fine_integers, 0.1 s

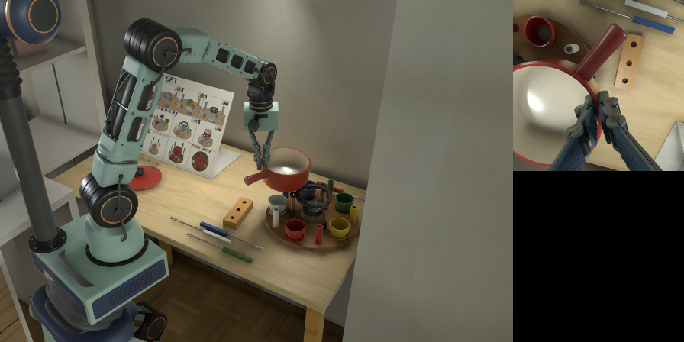R 500 -43 189, 3 -3 -100, -70 71 -4, 5. Base. Camera -423 -888 997, 61 57 -56, 69 -72 1
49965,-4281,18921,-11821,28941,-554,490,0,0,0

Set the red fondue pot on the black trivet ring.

50639,-8260,18821,-14004,27819,-943,0,-4,-12,-1
